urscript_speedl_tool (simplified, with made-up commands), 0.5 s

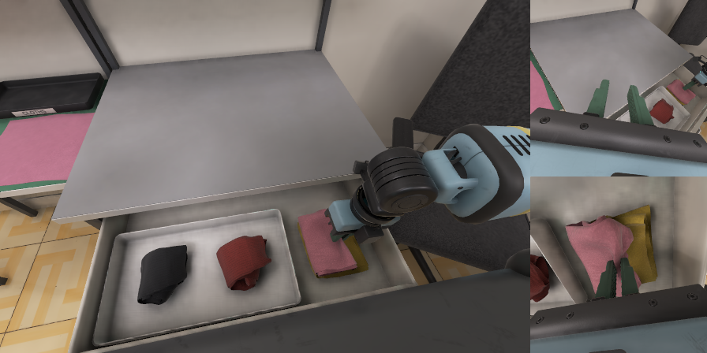R 160 458 166, -13 99 -2, 98 13 17, 9. L -333 180 178, 49 51 71, 82 -1 -57, 30. Base. Head -10 55. Camera 511, 0 82 57, 100 0 0

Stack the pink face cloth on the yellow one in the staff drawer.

right: speedl(in_tool([0.002, 0.000, -0.002, -0.29, 0.00, 0.00]), a=5)
right: rq_move(245)
left: speedl(in_tool([0.000, 0.000, 0.000, 0.00, 0.00, 0.00]), a=5)
left: rq_move(186)
set_base([0.000, 0.000, 0.000])
set_head([0.00, 0.00])
